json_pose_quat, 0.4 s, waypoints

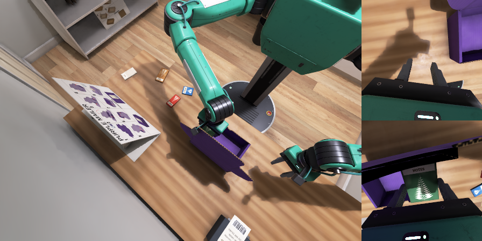R 624 -71 950, 0 -1 -100, -4 -100 1, 73. L 582 240 967, 19 -7 -98, -35 -94 0, 45. Base. Camera 864 -19 1628, -26 -23 -94, -65 76 -1
{"right": {"position": [0.624, -0.071, 0.950], "rotation": [0.005, 1.000, -0.020, 0.001], "gripper": 0.073}, "left": {"position": [0.582, 0.240, 0.967], "rotation": [0.018, 0.979, -0.176, 0.098], "gripper": 0.045}, "base": [0.000, 0.000, 0.000]}

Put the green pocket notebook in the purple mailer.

{"right": {"position": [0.623, 0.002, 0.913], "rotation": [0.004, 1.000, -0.004, 0.003], "gripper": 0.068}, "left": {"position": [0.582, 0.241, 0.967]}}
